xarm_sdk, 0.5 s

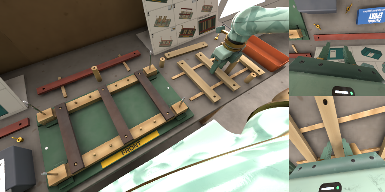R 349 -509 841, 0 0 -100, -1 -100 0, 33. L 503 359 958, -1 1 -100, 26 97 0, 42. Base. Head -30 59. Camera 155 -34 1285, 45 -26 -86, -50 -87 0
right.set_servo_cartesian([349.3, -509.5, 841.1, -180.0, -0.2, -0.6])
right.set_gripper_position(256)
left.set_servo_cartesian([503.2, 358.9, 957.5, 179.7, -0.5, 164.9])
left.set_gripper_position(325)
base.move(0.0, 0.0, 0.0)
head.move(-30.0, 58.9)

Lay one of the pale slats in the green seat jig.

right.set_servo_cartesian([349.4, -504.6, 871.6, -180.0, -0.2, -0.6])
right.set_gripper_position(1)
base.move(0.1, 0.1, 0.0)
